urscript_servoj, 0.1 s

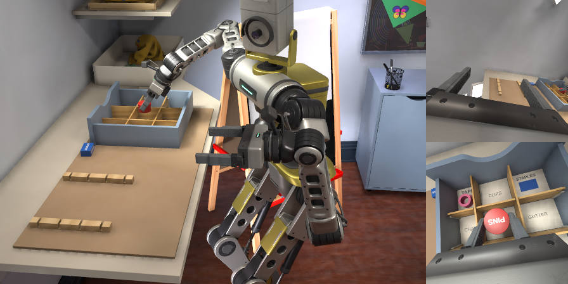R joints 76 112 -86 138 -125 62 65, 328 -452 110, 51 -27 -82, -47 -89 0, 49. L joints 14 45 52 121 -81 82 -16, 380 377 369, 83 -55 -7, -56 -83 -1, 110. Torso joints 353. Base. Camera 688 1212 859, -31 -82 -48, -93 36 -1
servoj([1.3230, 1.9587, -1.5006, 2.4124, -2.1892, 1.0735, 1.1392]) # right
rq_move(142) # right
servoj([0.2363, 0.7897, 0.9042, 2.1174, -1.4083, 1.4315, -0.2734]) # left
rq_move(0) # left
set_torso([0.353])
set_base([0.000, 0.000, 0.0000])

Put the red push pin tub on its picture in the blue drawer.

servoj([1.3053, 1.9143, -1.6651, 2.3828, -2.3752, 0.9860, 1.2495]) # right
rq_move(146) # right
servoj([0.2333, 0.7846, 0.9063, 2.1182, -1.4088, 1.4327, -0.2775]) # left
set_torso([0.355])
set_base([0.000, 0.000, 0.0004])
